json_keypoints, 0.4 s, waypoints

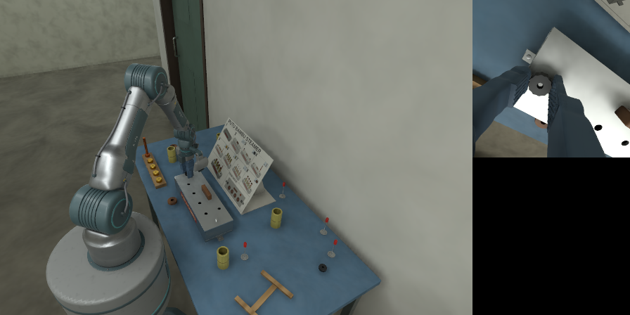R 414 388 90, 1 1 -100, 30 -96 0, 29. Base. Camera 87 -681 1009, 39 70 -60, 88 -47 1
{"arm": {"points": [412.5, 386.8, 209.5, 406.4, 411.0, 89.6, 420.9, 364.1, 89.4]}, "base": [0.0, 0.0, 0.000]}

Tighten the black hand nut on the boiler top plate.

{"arm": {"points": [402.8, 388.0, 209.5, 408.1, 397.3, 89.6, 397.9, 380.2, 89.5]}, "base": [0.2, -0.8, 0.000]}
